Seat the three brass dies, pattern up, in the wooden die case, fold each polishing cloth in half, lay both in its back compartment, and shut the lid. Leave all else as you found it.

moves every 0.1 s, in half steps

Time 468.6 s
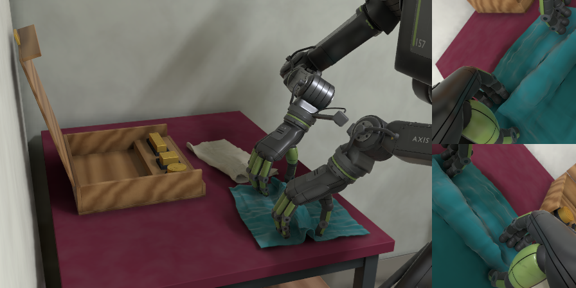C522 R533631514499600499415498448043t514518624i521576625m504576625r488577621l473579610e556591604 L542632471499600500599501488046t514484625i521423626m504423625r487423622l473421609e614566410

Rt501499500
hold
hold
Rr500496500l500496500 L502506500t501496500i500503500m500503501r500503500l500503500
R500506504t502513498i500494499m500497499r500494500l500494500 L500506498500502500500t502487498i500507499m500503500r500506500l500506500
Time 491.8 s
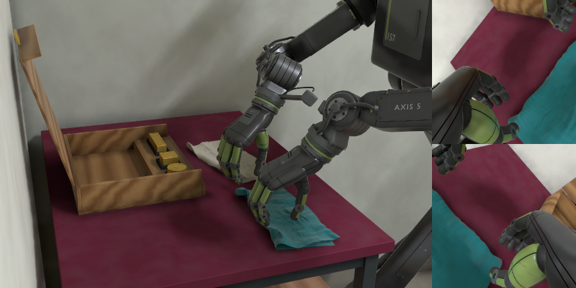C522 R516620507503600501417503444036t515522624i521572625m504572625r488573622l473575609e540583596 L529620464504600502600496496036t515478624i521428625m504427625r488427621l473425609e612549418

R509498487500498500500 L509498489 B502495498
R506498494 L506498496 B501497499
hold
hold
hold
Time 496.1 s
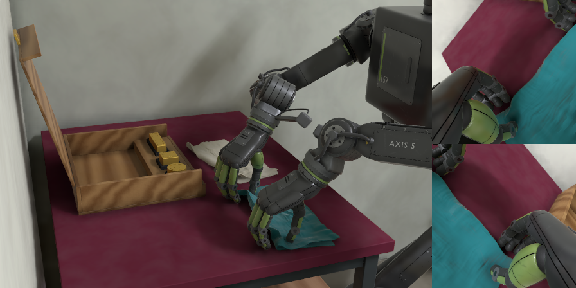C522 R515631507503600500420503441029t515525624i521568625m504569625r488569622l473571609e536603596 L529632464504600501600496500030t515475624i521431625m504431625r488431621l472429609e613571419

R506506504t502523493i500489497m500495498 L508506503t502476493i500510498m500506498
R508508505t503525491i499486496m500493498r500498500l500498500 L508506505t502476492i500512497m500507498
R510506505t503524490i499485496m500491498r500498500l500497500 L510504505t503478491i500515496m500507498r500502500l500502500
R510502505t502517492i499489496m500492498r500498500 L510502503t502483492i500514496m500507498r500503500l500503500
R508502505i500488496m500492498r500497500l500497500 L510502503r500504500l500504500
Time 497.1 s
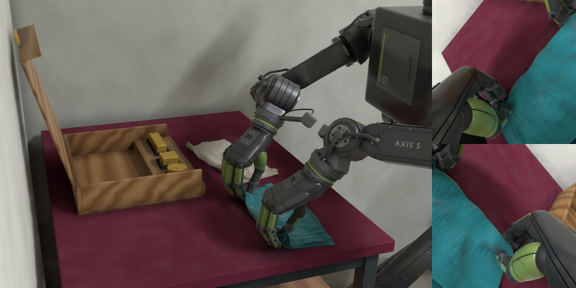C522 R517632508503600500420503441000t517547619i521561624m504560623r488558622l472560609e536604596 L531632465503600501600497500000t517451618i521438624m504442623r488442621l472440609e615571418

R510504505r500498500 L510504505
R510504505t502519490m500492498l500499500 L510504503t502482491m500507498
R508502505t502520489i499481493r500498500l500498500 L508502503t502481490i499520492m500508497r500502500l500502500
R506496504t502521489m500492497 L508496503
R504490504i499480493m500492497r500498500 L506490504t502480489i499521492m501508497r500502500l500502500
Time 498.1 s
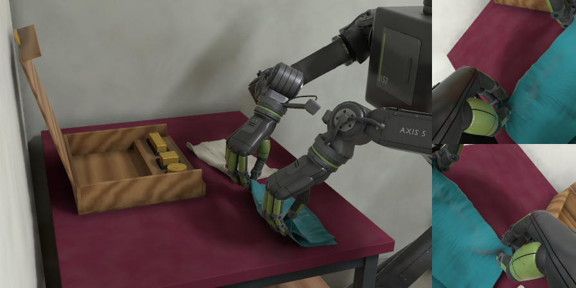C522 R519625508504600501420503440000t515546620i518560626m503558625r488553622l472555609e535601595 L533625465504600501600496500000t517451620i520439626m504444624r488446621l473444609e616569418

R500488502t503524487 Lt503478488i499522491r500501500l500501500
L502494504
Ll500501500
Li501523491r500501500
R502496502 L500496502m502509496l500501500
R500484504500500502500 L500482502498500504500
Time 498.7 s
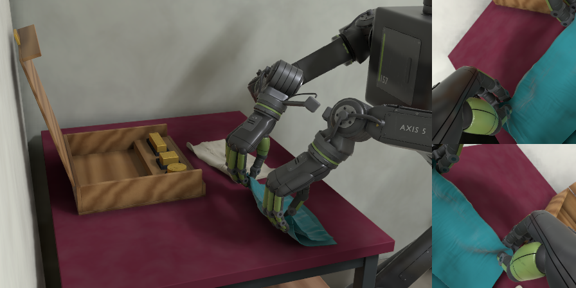C522 R519624508504600501420504441000t514546620i516560625m503558625r488552622l473554609e535600595 L533624466504600501600496500000t518450620i525439626m504446623r488448621l473446609e616569418

R498466504498500506500e488480501 L498466504498500506500t501478487r500501500l500501500
R494440506495500510500 L497440508497500510500e504482498
R491418513495500514500 L493418513495500514500
R488410525495500514500e477448514 L488410525495500514500
R483416539495500514500e475438534 L483414537495500514500
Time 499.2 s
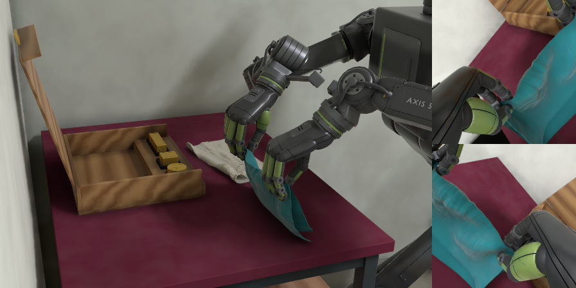C522 R516607511494600498420494440000t514546620i516560625m503558625r488552622l473554609e530591597 L530608468494600498600506500000t519450620i526440626m505447624r488449621l473446609e615565418

R474424556495500512500e480450552 L476424556495498512500
R469438567497498510500e489468563 L471440568497498510500
R464460577498498506500 L466460579499500508500
R460476585498498504500 L460476585498500506500
R457490590498500504500 L457488590498498504500
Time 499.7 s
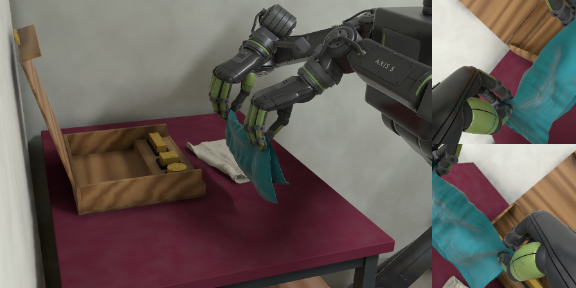C522 R507593529485599495421485440000t514546620i516560625m503558625r488552622l473554609e528584615 L521594486485599495599515501000t519450620i526440626m505447624r488449621l473446609e594561424

R455496592498500504500 L457494592e400490556
R455498592e528516580 L457498594498500504500e409488565
R455498590500500502500 L457498592e413492571
R455498588500500504500 L455498588500500504500e421498574
R450496584498500504500 L450496584500500504500e431498573
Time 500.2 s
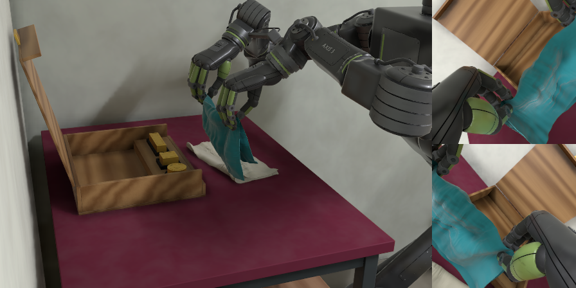C522 R495593551483598494422483440000t514546620i516560625m503558625r488552622l473554609e535586637 L510593509483598494598517501000t519450620i526440626m505447624r488449621l473446609e569559442

R439500571498500504500 L441498571498500504500e443500569
R428502554498500506500 L430502554498500506500e455498564
R418508528497500510500 L420508528497500510500
R414514507495500512500 L412512505497500514500
R415520486495500516500 L413522485497500516500
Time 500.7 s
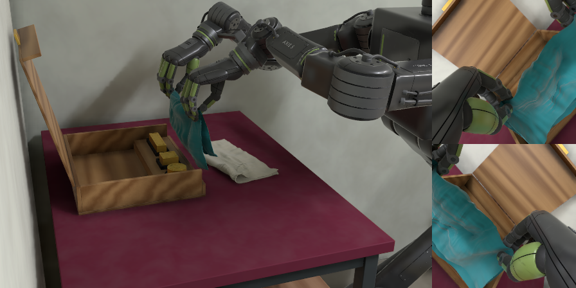C522 R475594566477597491423476440000t514546620i516560625m503558625r488552622l473554609e539587643 L490594524477597491597523501000t519450620i526440626m505447624r488449621l473446609e557560458

R418528474495500518500 L418530472495500518500
R425536470493500519500e494514476 L423536468493500519500e495528508
R429540469494500521500e493524462 L429540469494500521500e493528511
R434538471494500521500 L434540471494500521500e495532512
R438542471493500519500 L436544471493500519500e495540516
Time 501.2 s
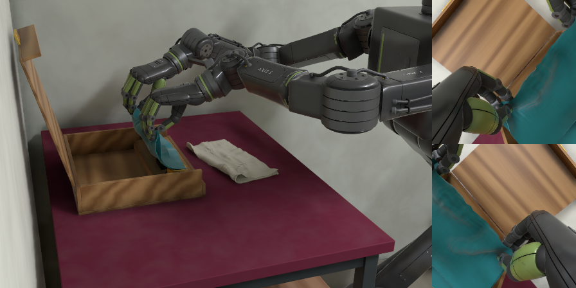C522 R451604559460591486429460442000t514546621i516560625m503558625r488552622l473554609e536593633 L466604517460591486592540499000t519450620i526440626m505447624r488449621l473446609e555567462

R440544473493500519500 L438544473495500518500e495540518
R444544474495500516500 L442544474495500516500e494534523
R448546476495500514500 L448548474495500514500
R452540476495500514500 L452544476495500514500
R458540477497500510500 L456544479497500510500
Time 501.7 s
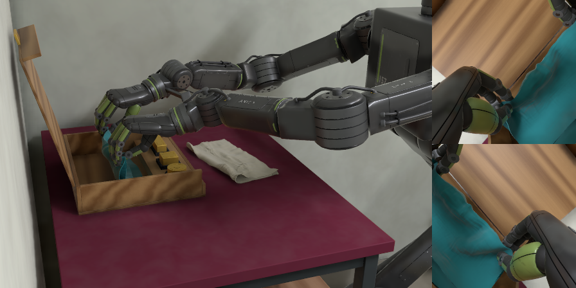C522 R434616553448583481436448444000t514546621i516560625m503558625r488552622l473554609e534597621 L449616511448583482585552497000t519450620i526440626m505447624r488449621l473446609e553577468

R462538481497500508500 L460542481499500508500
R467534485 L467536483
R473528488 L475530486
R483518491 L483520491
R492510495 L490512495t500478488m500506497
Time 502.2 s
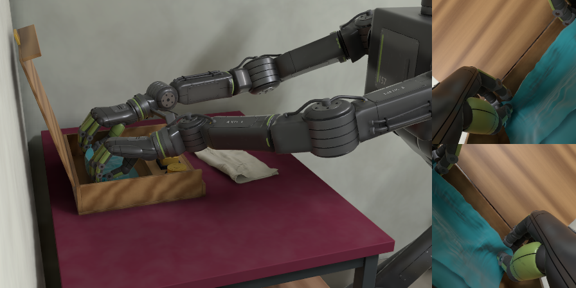C522 R425625550445581480438445445000t514546621i516560625m503558625r488552622l473554609e531595610 L440626507445582481583555496000t519450620i526440626m505447624r488449621l473446609e552583477

R498504496t504515493i503483494m501494497r500503500l499503500 L496506498t499487493i494517493m500502498r500497500l500497500
Rt502498500i504494498m501501499r500508500l499508500 Lt497505501i495507497m499495501r500492500l499493500
R506498498t500486503i503502499m501505500l500507500 Lt496518504i495499499m499491502l500492500
R506498500t499483504i502504500m501506501r500509500l500506500 Lt497521505i497498499m500490502r500491500l500493500
Rt499484504i501506501r500505500l500506500 Lt497521504i498496500m500492501r500494500l500493500
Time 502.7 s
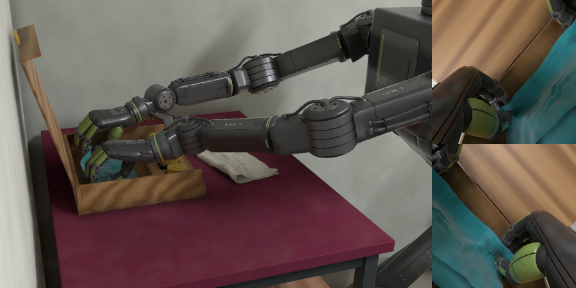C522 R424627549445581480438444445006t516539622i520559624m504561625r488560622l472561609e531594609 L439627507445581481583555496004t516459622i522440625m504441625r488442621l472439609e552584478

Rt500493502i501503501 Lt499508501m500497500
Rt500499500 Lt500501500i500499500
Rm500499500 Lm500501500
R508496499t500501500 L504498498
Rt500501500
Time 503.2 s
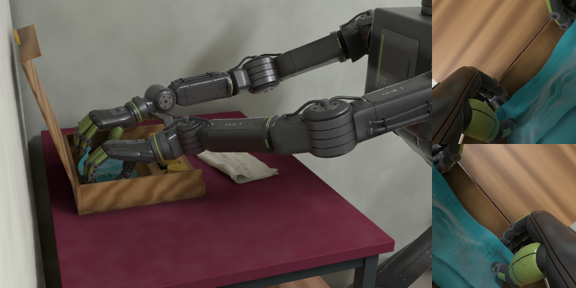C522 R424627549445581480438444445019t515530625i521563626m504563626r488564622l472566609e531594609 L439627507445581481583555496019t515470625i521437625m504436625r488437621l472434609e552584478

L504496498t500499500
R506496498 L504496498
hold
hold
hold
Rt500492500i500508500m500508500r500508500l501508500 Lt500508500i500492500m500492500r500492500l501492500
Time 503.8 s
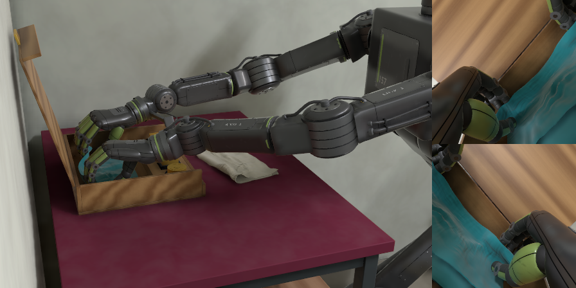C522 R424627549445581480438444445018t515530625i521564626m504563626r488564622l472566610e531594609 L439627507445581481583555496018t515470625i521436625m504436625r488436621l472434609e552584478

L502496500
R506494498 L502496502r500493500
Rt500495500 Ll500498500
R504496498t501496500 L502496502t500502500
R504496498t501496500 L502496502t501502500
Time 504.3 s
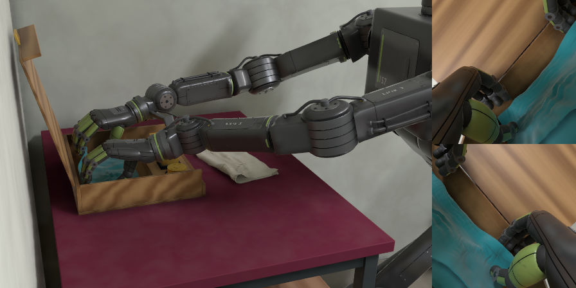C522 R424626549445581480438444445033t515523624i521571626m504571626r488572622l473574609e531594609 L439627507445581481583555496033t514477624i521429625m504429625r487428621l473426609e552584478

R506498500t501496500 L502498502t501502500
R510500501 L506500502
R514500503 L512500503
R518500503 L516500505
R520500504t501496501 L520498504e499496490
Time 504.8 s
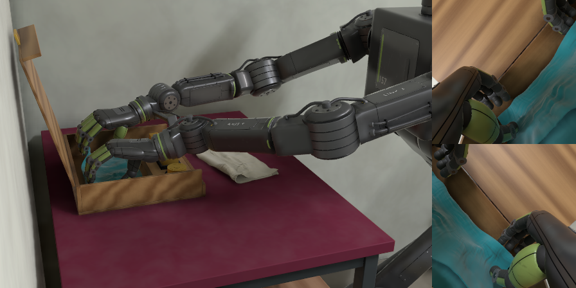C522 R427626549445581480438444445033t515523624i521571626m504571626r488572622l473574609e532596611 L441627508445581481583555497033t515477624i521429625m504429625r487428621l473426609e552584477

R521496506 L520496504
R516490505 L514488503
R512484503 L508484501
L504486500
R504492500t499502500 Lt500499500
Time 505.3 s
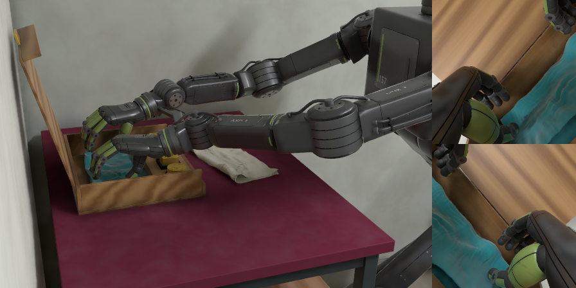C522 R429624551445581480437445445037t516519625i521571626m504571626r488572622l473574609e534599615 L444625509445581481583555496035t515478624i521429625m504429625r487428621l473426609e553582474

L504496500
Rt499503500
hold
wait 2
R502496498
R502496496
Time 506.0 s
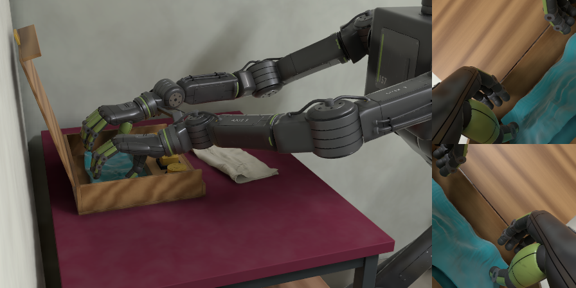C522 R429624550445581480438444445034t515522625i521571626m504571626r488572622l473574609e534598615 L444625509445581481583555496034t515477624i521429625m504429625r487428621l473426609e553582473

hold
hold
hold
R504488500t500502500i500498500m500498500r500498500l500498500 L502488500t500497500i500501500m500501500r500502500l500502500
R504476500 L502476500t500490498i500505499m500503499
R508458501500500498500 L508458501500500498500t500496500i500502500m500501500
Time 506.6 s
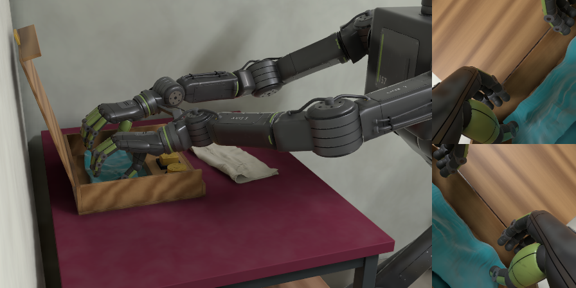C522 R429622550445581480438444445031t515524625i521570626m504570626r488570622l473573610e533598615 L444623509445581481583555497029t516474624i521430625m504430625r488430621l473427609e553581473

R514444503502500496500 L514442503502500496500t500490498i500506499m500504499
R527430508503500490500e492468527 L527430508503500492500t499505501i500499501m500500501e498454478
R541426513507500485500 L539426513505500486500e498446478
R552432518509498481500 L554434518507498481500e504450476
R560450519508496479500 L566448521508496479500i500499500e506458477
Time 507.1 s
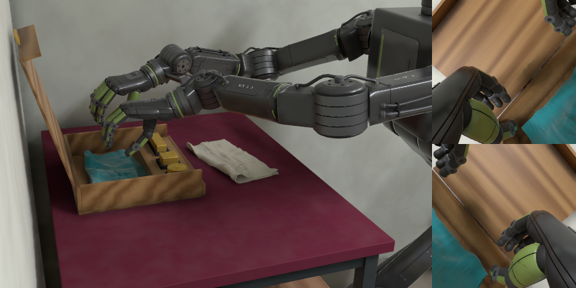C522 R436607552452586483433452443030t515524625i521569626m504569626r488570622l473572610e532591623 L450608511452586483588548498028t515474624i521431626m504431626r488430621l473428609e553569466

R566468521508494479500 L576468524510494477500
R572486523510492477500 L583488530510492477500
R574496524510490477500 L587496529510492477500
R574500524510490477500 L589500529510492477500e503490492
R576506524510490477500 L590506529510490477500e502492496
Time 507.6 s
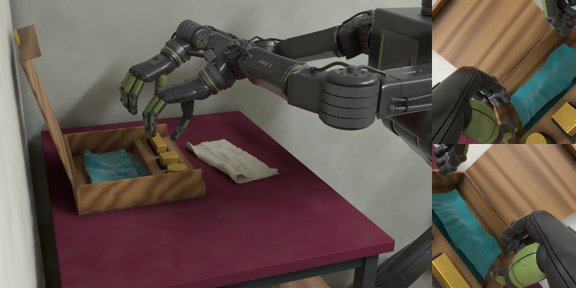C522 R455602559471595489429471435030t515524625i521569626m504569626r488570622l473572610e535587634 L473603519472595489595529507030t514476624i521431625m504431626r488430621l473428609e555564462

R574510524510490477500 L589510529510490477500
R574518524510490477500 L587516529510490477500
R572520523510490477500 L585522530510490477500
R568528521510490479500 L580530528510490479500e498516504
R562538519509492481500 L572538525511492481500e498522506
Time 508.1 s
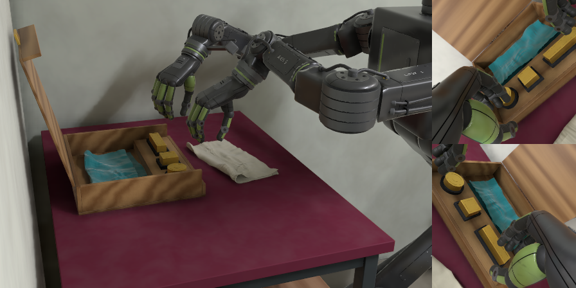C522 R477608567494600498433494426030t515524625i521569626m504569626r488570622l473572610e539586643 L499608528494600498598507519030t514476624i521431625m504431626r488430621l473428609e555566462

R549552514507494483500 L558552520507494483500e500532504
R535560511505496488500 L543562515505496488500e502536502
R523552506 L527554508504496494500e502530502
R514534503502498496500 L514536503502498496500e502520500
R508514499 L508516501
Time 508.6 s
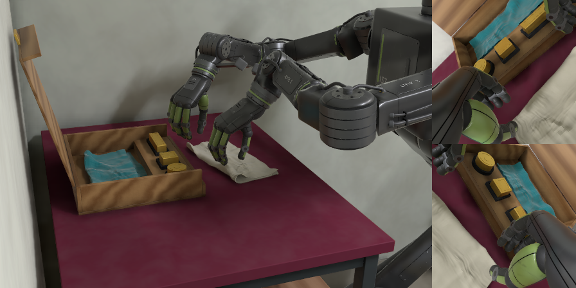C522 R486620570503600501435503424030t515524625i521569626m504569626r488570622l473572610e543591647 L509621532503600502597497523030t514476624i521431625m504431626r488430621l473428609e556574462

R504504498
R502498498
hold
L502498498
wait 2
R500498498 L502498498
hold
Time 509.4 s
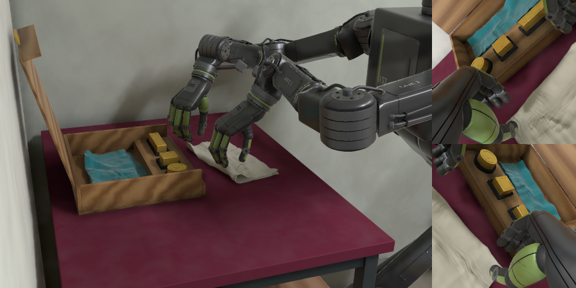C522 R486622570504600502435504424030t515524625i521569626m504569626r488570622l473572610e543591647 L510622532504600502597496523030t514476624i521431625m504431626r488430621l473428609e556574463

hold
R502496500
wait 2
Re503518490
Re505534482
Re506540477
Re506540475 L502500498
